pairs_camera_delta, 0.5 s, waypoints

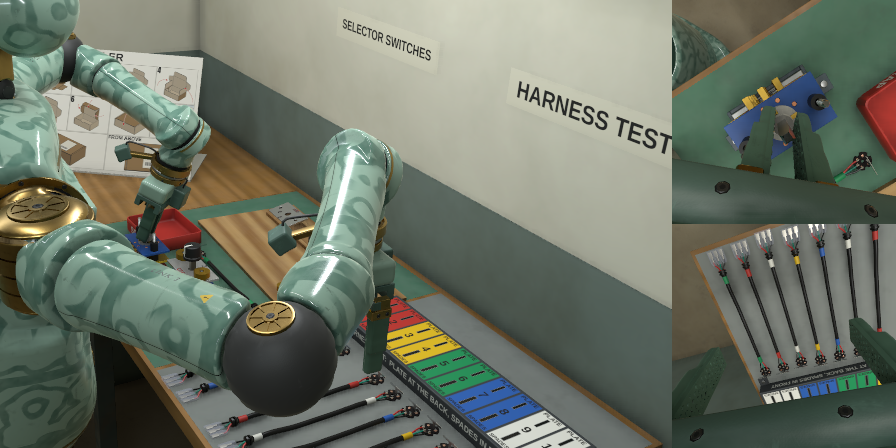R 12 131 997, -6 91 42, -48 -39 78, 110. L -341 13 1521, -40 81 44, 22 -38 90, 17. Base. Camera 764, 6 -91 -41

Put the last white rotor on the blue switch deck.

R: position x=+0 y=+0 z=+0 rotation rx=-0.1 ry=-0.3 rz=-0.1 | L: position x=+0 y=+1 z=+1 rotation rx=+0.3 ry=+0.3 rz=+0.2 grip=+34 | base forward=+0 left=+0 turn_left=+0.0
